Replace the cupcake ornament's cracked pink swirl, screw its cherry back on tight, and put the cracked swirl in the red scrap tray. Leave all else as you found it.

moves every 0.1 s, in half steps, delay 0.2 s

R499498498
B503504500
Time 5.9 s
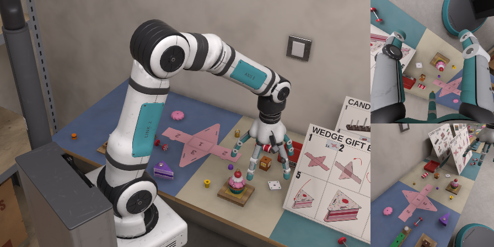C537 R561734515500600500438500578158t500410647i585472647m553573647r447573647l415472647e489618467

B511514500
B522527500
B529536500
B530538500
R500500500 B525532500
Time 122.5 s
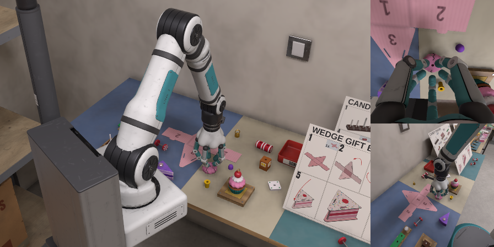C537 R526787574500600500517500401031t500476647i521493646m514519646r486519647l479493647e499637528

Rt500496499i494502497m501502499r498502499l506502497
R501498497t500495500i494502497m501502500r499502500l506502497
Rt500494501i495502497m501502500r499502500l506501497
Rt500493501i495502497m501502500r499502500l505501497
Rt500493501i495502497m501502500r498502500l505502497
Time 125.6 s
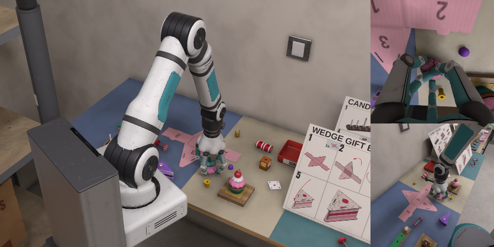C537 R526794574500600500517500401055t500469649i506500637m522530648r478531649l494500637e501641532

Rt500505500m498498500r501497500
Rt500505500m499498500
hold
R500490496t500505500m499497500
R501478497500498500500
R503450498500492500500
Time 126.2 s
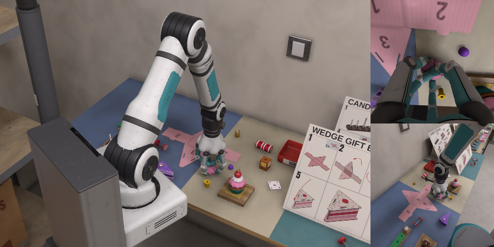C537 R526793574500600500517500401053t500471651i506500637m521530649r478531650l494500637e501641531

R512426500500486500500t500505500
R533412504500482500500t500505500
R540428504500482500500t500506499
R525462503t500507498
Rt500508497
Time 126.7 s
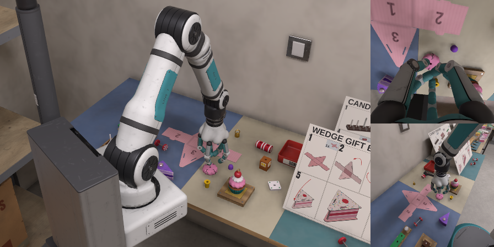C537 R531777574500600501528500404044t500479651i506500637m520527649r479528649l494500637e498632522

Rt500508497
R495506496t500507497
R485528491
R473548486
R470556485
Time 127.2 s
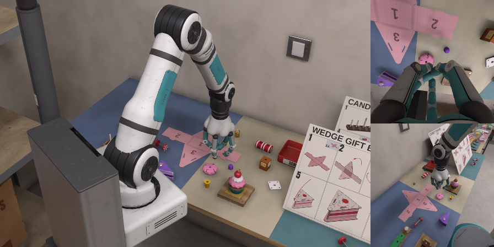C537 R531777574500600500530500405037t500490647i506500636m520527649r479528649l494500637e498633523

R475546490
R486524492
hold
hold
hold
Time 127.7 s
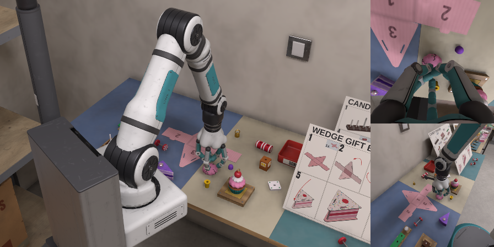C537 R526787572500600500530500405037t500490647i506500636m520527649r479528649l494500637e499637527

Rt500497500i497499500m501502500r499502500l503499500
Ri495500496m501502499r499502499l506499496
Rt500497500i495500496l506500496
Rt500497499i495500496m501502499r499502499l505500496
Rt500497499m501502499r498502499l505500496
Rt500497499i495500496m502502499
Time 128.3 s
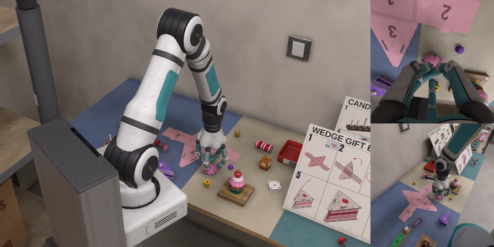C537 R526787572500600500530500405041t500487647i506500637m521529648r478530648l494500637e499637527

Rt500497499m502502499r498502499
Rt500496499m502502499r499502499
Rm502503499r499502499
Rt500496500m502503500r499502500
Rt500496499m502503500r499502500
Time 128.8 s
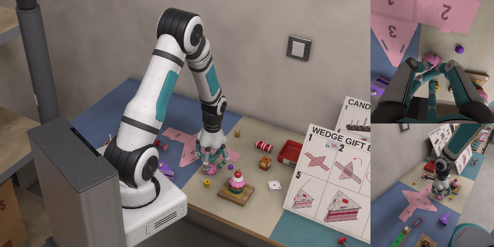C537 R526787572500600500530500405050t500481645i506500636m523532646r476533647l494500636e499637527

Rt500496499
R499500498t500496500
R499510498t500494501
R500520496t500493501
R500524496t500493501
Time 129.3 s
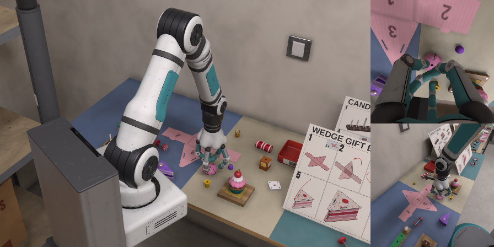C537 R526788572500600500530500405058t500475645i506500636m525535646r475534647l494500636e499637528

R501522497t500493501
R499516498t500493501
R499512498t500493501
hold
hold
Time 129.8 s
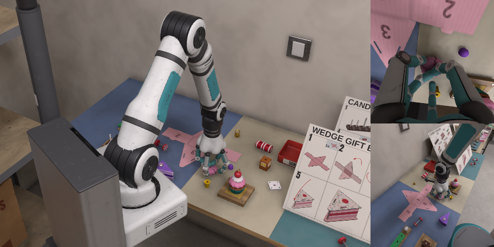C537 R526793572500600500530500405065t500465646i506500636m525535646r475535647l494500636e501641531

hold
hold
Rt500503501m498498501r501498501
hold
Rt500503501
Rt500504501m499498501r502498501
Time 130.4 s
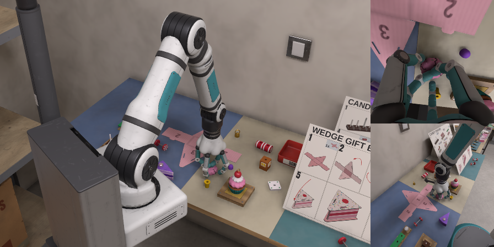C537 R526794572500600500530500405064t500463647i506500636m524533647r476534647l494500636e501641531

Rm499498501r502498501
Rt500504501m499498501
Rt500504501m498498501r501498501
Rt500504501m498498501r501498501
Rt500504500
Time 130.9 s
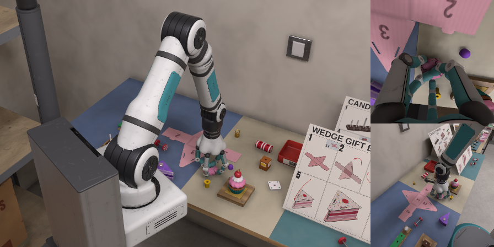C537 R526794572500600500530500405056t500469649i506500636m523531648r478531649l494500636e501641531

Rt500504500m499498500r502498500
Rt500505500m499498500r502498500
hold
Rt500505500
Rr501497500
R501498497t500505500
R501490497
R501478497
R503450498500494500500
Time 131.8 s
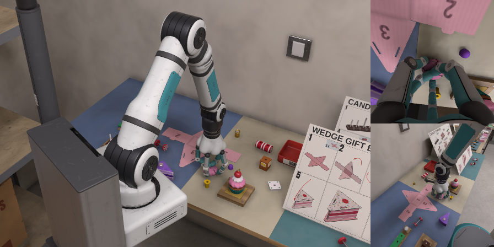C537 R526793572500600500530500405054t500472652i506500636m522531650r478531650l494500636e501640531

R512426500500488500500t500505499
R532412502500484500500t500505500
R554414507500482500500m499498500
R577432511498480501500
R594454515498478501500
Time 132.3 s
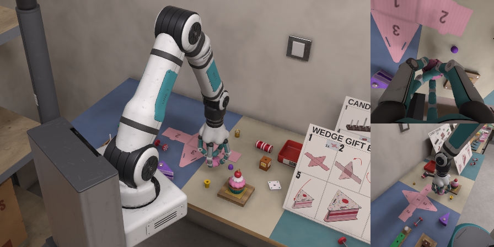C537 R533775573500600501540500408052t500474653i506500636m522530650r477532651l494500636e498632521

R602476517500478500500t500505498m499498500
R606488517500478500500
R606494517500478500500
R606496517501478497500
R606498517501476497500
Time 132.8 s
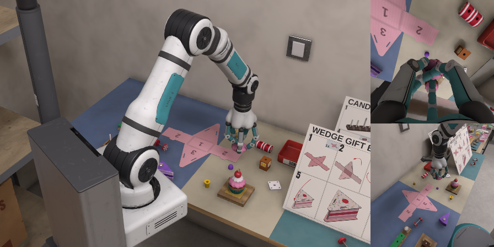C537 R557768578499600500556500417052t500474653i506500636m522530650r477532651l494500636e509638522

R605498515500476500500
R606498517500478500500
R608498516502478499500
R606500517501478497500
R604504516501480497500
